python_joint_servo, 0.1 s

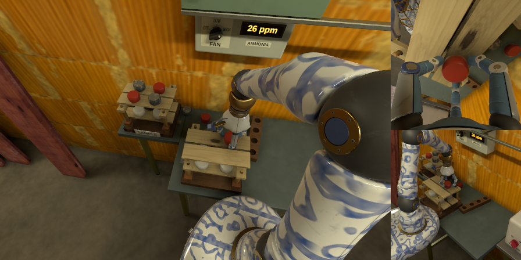R joints -25 11 0 120 0 50 14, 392 158 991, -1 0 -100, 98 20 -1, 53, tips 0 -35 146, 29 16 147, -31 18 147. Torso joints 543. Base. Head 18 55. Camera 9 173 1556, 55 17 -82, 30 -95 0
arm.servo_j([-0.440, 0.193, 0.006, 2.089, -0.002, 0.868, 0.244])
arm.gripper.move(0.053)
arm.move_thumb(0.000, -0.035, 0.146)
arm.move_index(0.029, 0.016, 0.147)
arm.move_middle(-0.031, 0.018, 0.147)
torso.move(0.543)
base.move(0.000, 0.000, 0.000)
head.move(0.308, 0.960)

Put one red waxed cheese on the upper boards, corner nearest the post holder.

arm.servo_j([-0.440, 0.174, 0.005, 2.074, -0.002, 0.901, 0.252])
arm.gripper.move(0.065)
arm.move_thumb(0.000, -0.042, 0.146)
arm.move_index(0.036, 0.021, 0.147)
arm.move_middle(-0.037, 0.022, 0.147)
